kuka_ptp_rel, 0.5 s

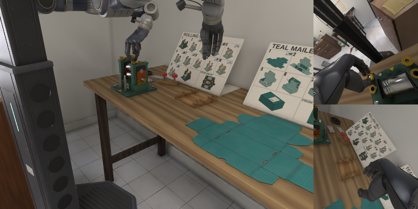R joints 106 99 -91 115 107 -49 -16, 375 -374 247, 0 0 -100, 94 35 0, 44, tips 15 17 124, 22 76 126, 4 76 126, -13 76 121, -27 78 109. L joints 3 87 -95 68 121 -103 -119, 378 -8 182, 0 -1 -100, 99 -11 0, 10, tips 15 -36 123, 23 -60 125, 6 -61 125, -10 -42 58, -22 -41 53. Torso joints 593. Base. Camera -405 -717 411, 74 54 -41, 59 -81 0

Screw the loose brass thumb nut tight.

R: PTP_REL {A1 0.10, A2 0.01, A3 0.04, A4 0.09, A5 0.01, A6 0.00, A7 -0.01}
L: PTP_REL {A1 2.15, A2 -0.17, A3 1.24, A4 1.69, A5 0.86, A6 2.03, A7 5.00}
L: GRIP(25.5)
L: SET_thumb({thumb_x -0.6, thumb_y 13.9, thumb_z 2.1})
L: SET_index({index_x 0.3, index_y -10.8, index_z 0.6})
L: SET_middle({middle_x 0.1, middle_y -10.1, middle_z 0.7})
L: SET_ring({ring_x 0.1, ring_y 2.2, ring_z 4.7})
L: SET_little({little_x 0.4, little_y 1.6, little_z 4.5})
